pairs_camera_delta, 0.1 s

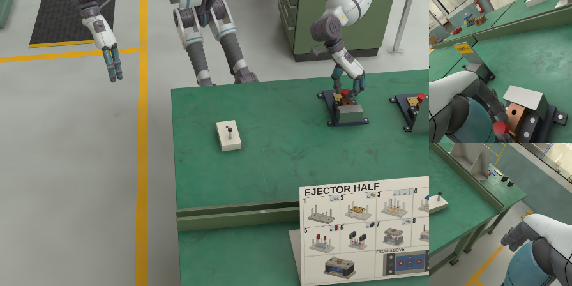R -354 -272 1746, 3 69 72, 39 66 -65, 119, tips 21 -14 152, 30 130 154, 6 130 155. L 484 -191 1889, 2 69 72, -86 -36 37, 19, tips 24 -38 152, 33 -76 153, 8 -78 153. Base. Camera 1326, -2 -69 -72

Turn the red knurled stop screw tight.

R: position x=+1 y=+0 z=-1 rotation rx=+0.0 ry=-0.1 rz=+0.1 | L: position x=+3 y=+0 z=+0 rotation rx=+0.0 ry=+17.8 rz=+18.9 grip=-15 thumb thumb_x=+1 thumb_y=-29 thumb_z=-11 index index_x=-1 index_y=+10 index_z=-3 middle middle_x=+0 middle_y=+12 middle_z=-5 | base forward=+0 left=+0 turn_left=+0.0
